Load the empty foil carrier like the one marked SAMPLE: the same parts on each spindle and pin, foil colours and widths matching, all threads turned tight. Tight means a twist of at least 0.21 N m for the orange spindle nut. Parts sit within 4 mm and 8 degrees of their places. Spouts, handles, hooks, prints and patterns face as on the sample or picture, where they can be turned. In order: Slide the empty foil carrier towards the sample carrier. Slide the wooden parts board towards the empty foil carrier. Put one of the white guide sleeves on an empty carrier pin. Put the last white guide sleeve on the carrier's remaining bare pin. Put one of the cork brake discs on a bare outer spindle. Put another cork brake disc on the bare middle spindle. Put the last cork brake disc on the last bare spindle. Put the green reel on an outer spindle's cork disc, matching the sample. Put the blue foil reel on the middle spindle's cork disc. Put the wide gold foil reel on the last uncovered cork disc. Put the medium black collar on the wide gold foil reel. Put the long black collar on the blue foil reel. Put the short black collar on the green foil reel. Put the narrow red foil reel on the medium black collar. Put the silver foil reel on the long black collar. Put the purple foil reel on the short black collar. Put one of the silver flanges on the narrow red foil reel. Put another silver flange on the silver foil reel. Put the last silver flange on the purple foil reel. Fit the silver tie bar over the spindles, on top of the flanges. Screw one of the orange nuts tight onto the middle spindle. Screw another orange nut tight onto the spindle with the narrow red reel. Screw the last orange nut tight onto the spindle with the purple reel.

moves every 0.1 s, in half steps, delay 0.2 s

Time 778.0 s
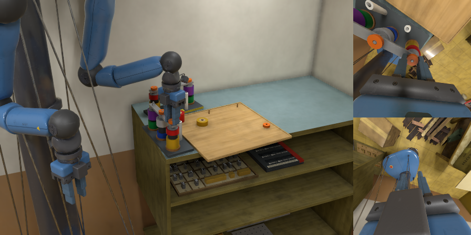C528 R428677465500600500442500418030e363628511 L493674571500600500569500428028e418633592

L496498502500532500500
L496498502500532500500
L496498500500532500500
L496498500500526502500
L496498500500518502500
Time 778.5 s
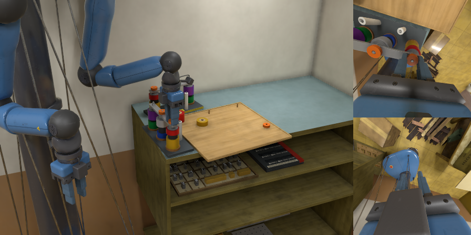C528 R428677465500600500442500418030e363628511 L493674571501600500546500411028e418633592

L498500500500492500500
hold
hold
hold
hold
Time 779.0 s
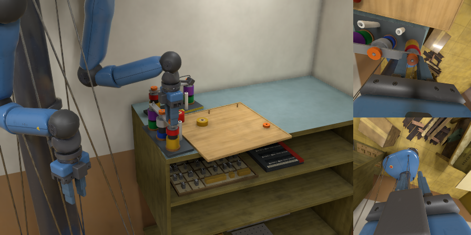C528 R428677465500600500442500418030e363628511 L493674571500600500545500411028e418633592

L500500502500520500500
L500500502500540500500
L500500502500548500500
L500500502500546500512
L500500502500534500500
L500500502500522500500
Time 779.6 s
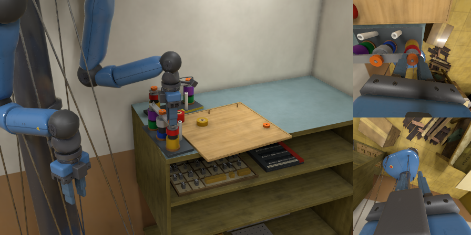C528 R428677465500600500442500418030e363628511 L493674571500600500517500401030e418633592

L500498500500512500500
hold
hold
L500500500
hold
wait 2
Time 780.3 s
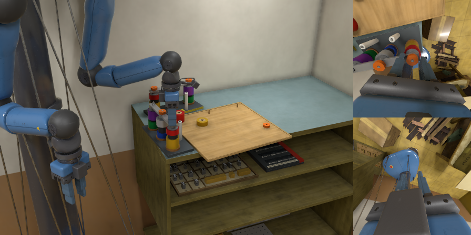C528 R428677465500600500442500418030e363628511 L493673571500600500507500400040e418633592

hold
L500500502
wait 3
L506484502500500498500
L516470507500500494500
L539462517500496492500
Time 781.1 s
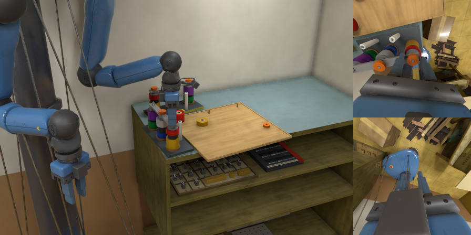C528 R428677465500600500442500418030e363628511 L493672571501600500507500400040e418633591

L561460528498494490500
L579462535498492488500
L587468537500490486500
L591476539500488486500
L593482541500486490500
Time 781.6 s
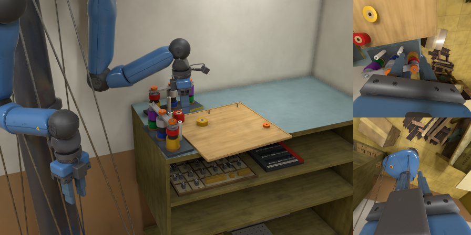C528 R428677465500600500442500418030e363628511 L511662579511599499513498401040e431636586

L593488541500486496500
L593496539502486502500
L595500539502486504500
L595502541500486504500
L593504541498486508500
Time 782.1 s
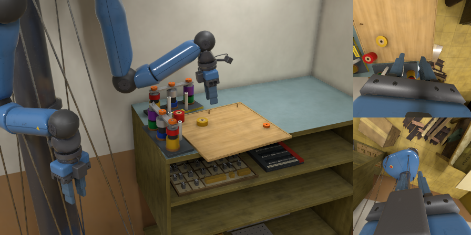C528 R428677465500600500442500418030e363628511 L536660590513599501526498403040e456636585

L593506541498484510500
L593508541500484512500
L593512539500486512500
L593514539500488508500
L591514539500488504500
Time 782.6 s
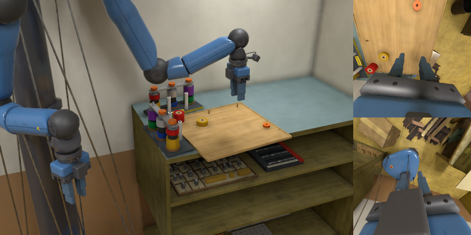C528 R428677465500600500442500418030e363628511 L562662601503600501539499408040e485627590

L589514539500488502500
L585514537500490500500
L573512530500492498500
L557508524500494498500
L540506515500496498500
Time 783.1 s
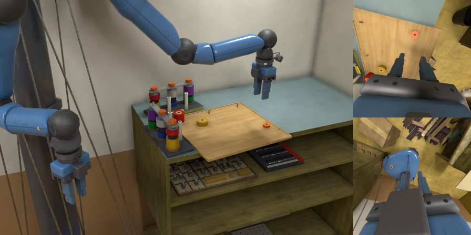C528 R428677465500600500442500418030e363628511 L585666612499600500548500412040e507610597

L524504509
L510502504
hold
L500500498
hold
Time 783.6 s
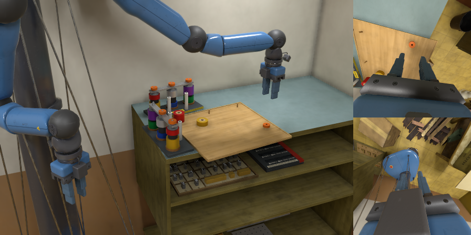C528 R428677465500600500442500418030e363628511 L591667614500600500550500413040e513603599

R500500500
R500508500e500508500 L500508500e500510500
R500522500e500522500 L500522500e500524500
R500536500e500536500 L500536500e500536500
R500546500e500540500 L500546500e500542500
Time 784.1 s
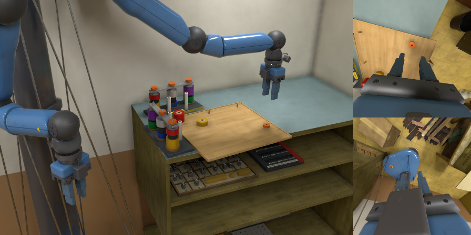C528 R428680465500600500442500418030e363630511 L591670614500600500549500413040e513605598

R500552500e498542502 L500552500e500542500
R500546500e500542500 L500546500e500542500
R500542500e500542500 L500542500e500542500
R500540500e500542500 L500540500e500542500
R498542500e500542500 L500542500e500542500
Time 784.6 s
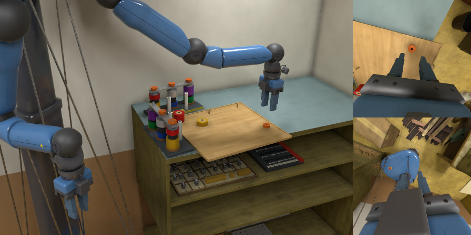C528 R428693465500600500442500418030e363642511 L592683614500600500549500413040e513616598

R500542500e500542500 L500540500e500542500
R500538500e500542500 L500536500e500542500
R500528500e502542500 L500528500e498544500
Re502526500 L500514500e498528500
R500502500
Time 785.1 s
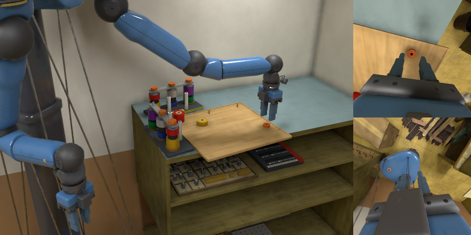C528 R428703465500600500442500418030e363653511 L592693614500600500549500413040e513628598

hold
hold
hold
L498502500500492500500
L498502502502482500500
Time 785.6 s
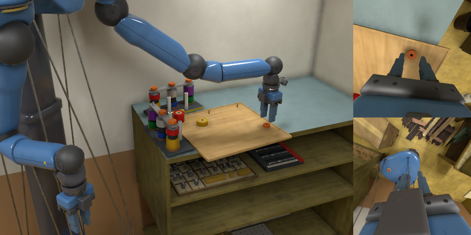C528 R428703465500600500442500418030e363654511 L592693614500600500549500413040e513629598

L498502502502476500500
L498502500500474500500
L498504500500474500500
L498504500500472500500
L500502500500472500500
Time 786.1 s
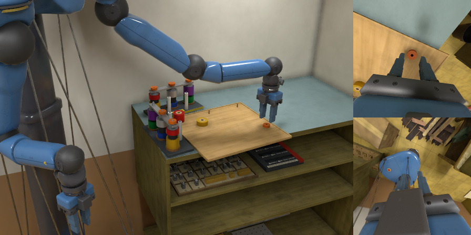C528 R428703465500600500442500418030e363654511 L591694614500600501567500426040e513630598

L500502500500472500500
L500502500500474500500
L500504500500476500500
L500502500500480500500
L498502500500486500500
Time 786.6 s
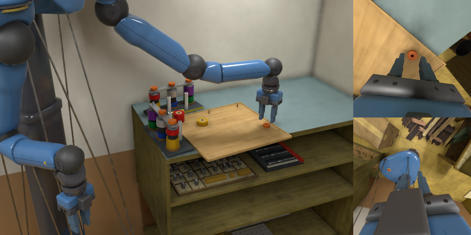C528 R428703465500600500442500418030e363654511 L591695614500600501583500445040e513629598

hold
hold
hold
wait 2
L502514500498500500500
L502530500
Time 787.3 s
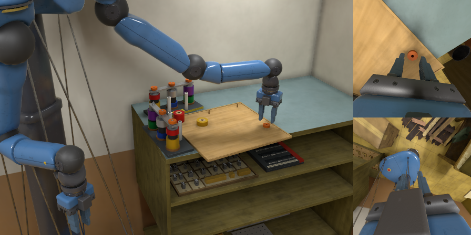C528 R428703465500600500442500418030e363654511 L591695614500600501587500450040e513629598

L502530500
L502522500
L500512500
hold
hold
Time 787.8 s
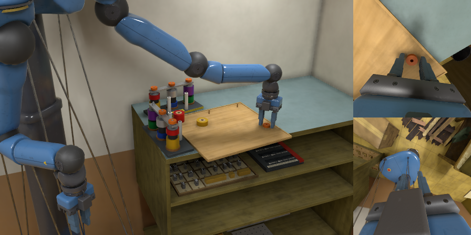C528 R428703465500600500442500418030e363654511 L591702614500600500587500450040e515627599

L500500500500502500478
L500500500
hold
hold
hold
hold
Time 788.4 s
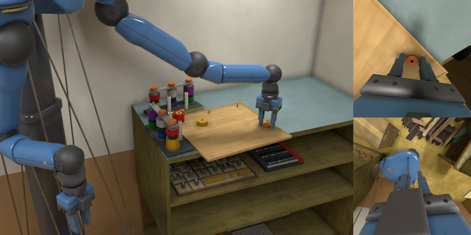C528 R428703465500600500442500418030e363654511 L591702614500600500586500449030e515627599

hold
hold
L492486498500494500500
L482470493500488498500
L464466485500476500500
L451466478500462500500
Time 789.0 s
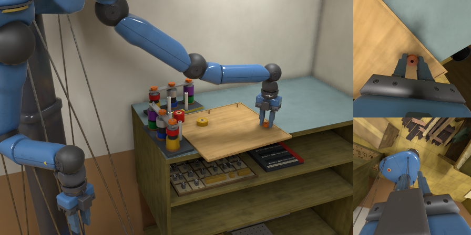C528 R428703465500600500442500418030e363654511 L590699614501600500588499453029e511631598

L447478476500460500500
L451490478498466502500
L462498485498476502500
L476500491500486502500
L488502496
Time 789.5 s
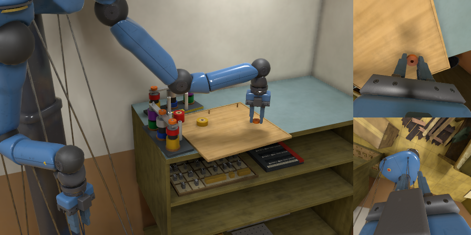C528 R428703465500600500442500418030e363654511 L577694608501600499598499482029e499644595

hold
hold
hold
R500496500 L500494500
R500484500e500486500 L500484500e498486500
R500470500e500468500 L500470500e498470500
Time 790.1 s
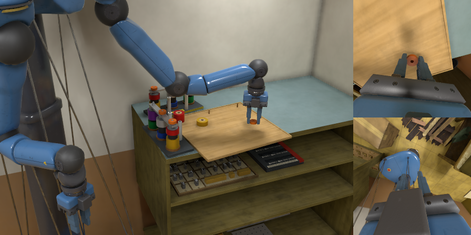C528 R428703465500600500442500418030e363654511 L576694608500600500599500485029e498645594

R500458500e500458500 L500456500e498460500
R498448500e502460500 L498448500e500458500
R498450500e502460500 L500452500e500460500
R500460500e500460500 L500460500e500460500
R500462500e500460500 L500460500e498460500
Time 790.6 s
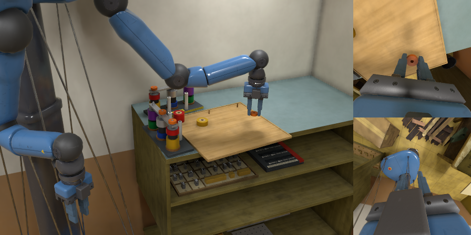C528 R428691465500600500442500418030e363645511 L576682608500600500599500485029e498635594

R500462500e500460500 L500460500e498460500
R500462500e500460500 L500462500e498462500
R500460500e500460500 L500460500e498462500
R500460500e500460500 L500462500e498460500
R500470500e498458502 L500470500e498462500
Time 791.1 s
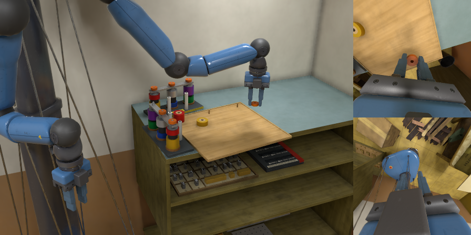C528 R428681465500600500442500418030e363634510 L576671608500600500599500485029e498624594

Re498472502 L500486500e496476500
R500498500
hold
hold
hold
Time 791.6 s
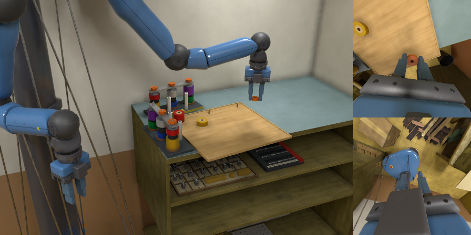C528 R428677465500600500442500418030e363628511 L576668608500600500599500485029e498618594

hold
B498504508
B493511524
B487518541
B483524554
B481527559
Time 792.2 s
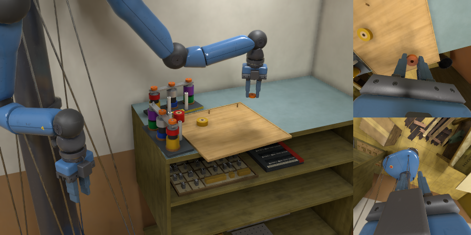C528 R433678470500600501448501415030e365628513 L571667622500600501600500491029e494618605

B482526557
B485521547
L498494491 B490513532
B496505514
hold
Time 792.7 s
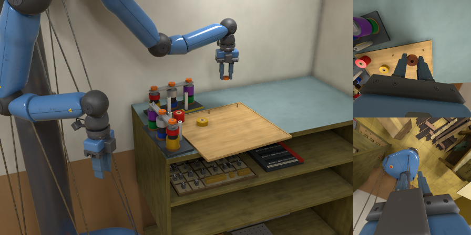C528 R443676496500600499465499406030e369628522 L549668671500600499599500510029e477618637

hold
hold
hold
hold
hold
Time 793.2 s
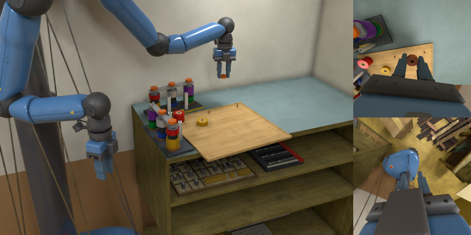C528 R444677493500600500465500406030e369628521 L550667669500600500599500511029e477618636

hold
hold
hold
hold
hold
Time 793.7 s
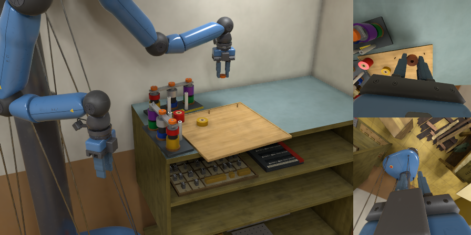C528 R443677494500600500465500406030e369628521 L549667670500600500599500511029e477618637

hold
hold
hold
L485498487500492500500
L468498474500482500500
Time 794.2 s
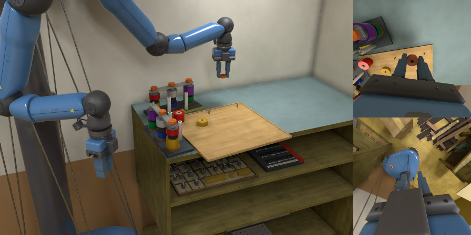C528 R443677494500600500465500406030e369628521 L549667670500600500599500511029e477618637

L448500459500470500500
L432500448500456500500
L425500444499448502500
L427500444499446502500
L432500448500444500500
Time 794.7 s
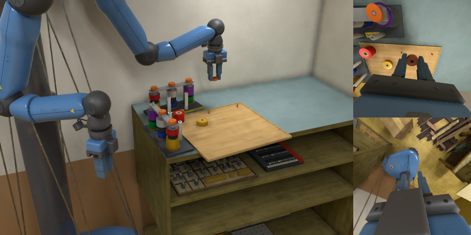C528 R443677494500600500465500406030e369628521 L535667659501600500591500542029e463628629

L436502449499444496500
L439502452499444496500
L441500453499444496500
L441500455499444496500
L441502455497444495500
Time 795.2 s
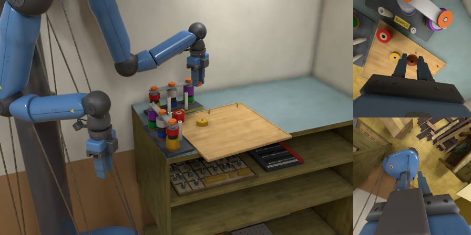C528 R443677494500600500465500406030e369628521 L517667645504600501557497582029e444635619

L442502455497444497500
L442500455496444499500
L441500455496444501500
L439502452495444503500
L435502451495444503500
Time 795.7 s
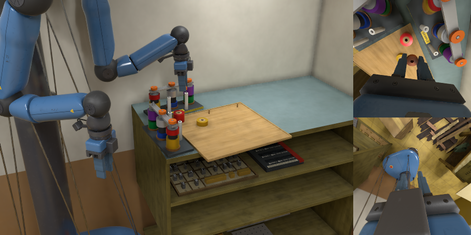C528 R443677494500600500465500406030e369628521 L501667632506600502507498600029e425637613

L434502449495444503500
L433502446497444503500
L431502446496448505500
L437502452496456505500
L445502460498466506500
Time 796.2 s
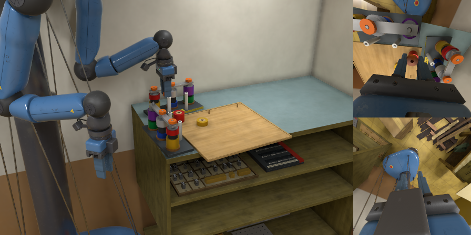C528 R443677494500600500465500406030e369628521 L483668618502600501456500590029e405634612

L463502472499478504500
L478502483498486501500
L490500491
L497500497500498500500
hold
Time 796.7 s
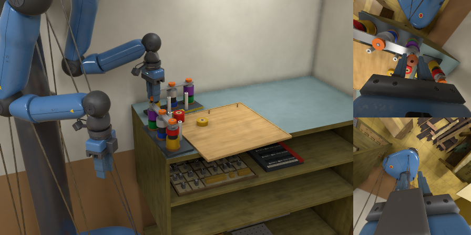C528 R443677494500600500465500406030e369628521 L473668611500600500439500580029e396631615

hold
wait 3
L501506498
L499514498
L499518498
L500518500
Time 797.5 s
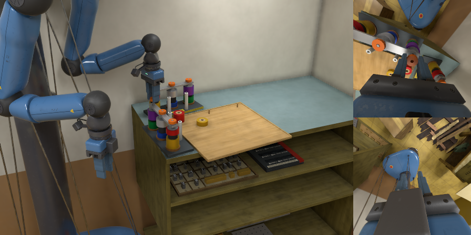C528 R443677494500600500465500406030e369628521 L473670611500600500439500579029e396631615

L500512500
hold
hold
L501502498500544500500
L500502500500590500500
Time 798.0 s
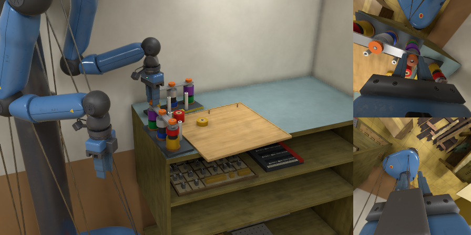C528 R443677494500600500465500406030e369628521 L473672611500600500439500579029e395631615

L501502498500606500500
L501502498500606500500
L501502498500606500500
L501502498500608500500
L501502498500608500500
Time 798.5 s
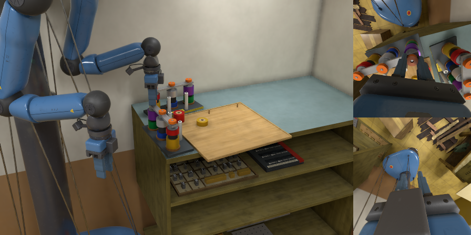C528 R443677494500600500465500406030e369628521 L473672611500600500526500597029e395631616

L501502498500608500500
L501502498500608500500
L501502498500608500500
L501502498500608500500
L501502498500606500500
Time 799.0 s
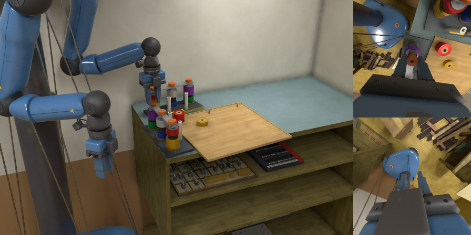C528 R443677494500600500465500406030e369628521 L473672611500600500596500530029e395631615

L501502498500606500500
L501502498500608500500
L499502498500608500500
L499502498500608500500
L499502498500606500500
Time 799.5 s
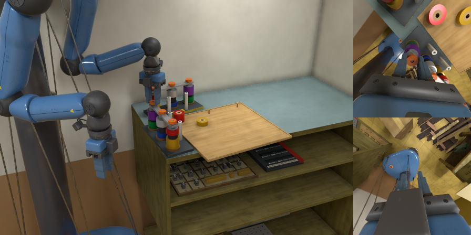C528 R443677494500600500465500406030e369628521 L473672611500600500577500436029e395631615

L499502498499600502510
L499502498499566502509
L499502498500528500500
hold
L500500500
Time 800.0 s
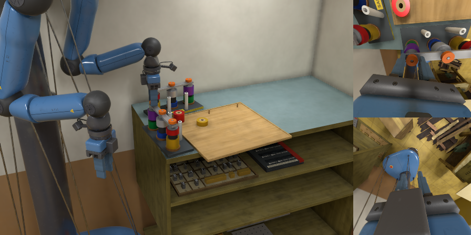C528 R443677494500600500465500406030e369628521 L473673611500600500518500402039e395631616

hold
hold
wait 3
L500500500500450500500
L500500500500400500500
L500500500500384500500
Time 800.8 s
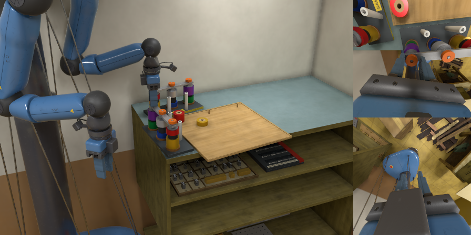C528 R443677494500600500465500406030e369628521 L473673611500600500532500405038e395631616

L500498500500384500500
L500498500500382500500
L500500500500382500500
L499500502500382500500
L499500502500382500500
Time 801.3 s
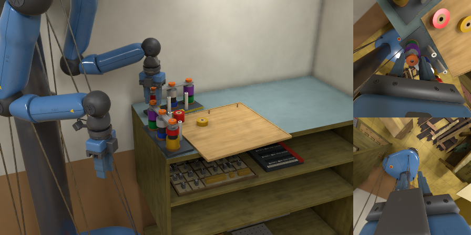C528 R443677494500600500465500406030e369628521 L473673611500600500599500486038e395631616

L500500500500382500500
L500500500500382500500
L500498500500382500500
L500498500500382500500
L500500500500382500500
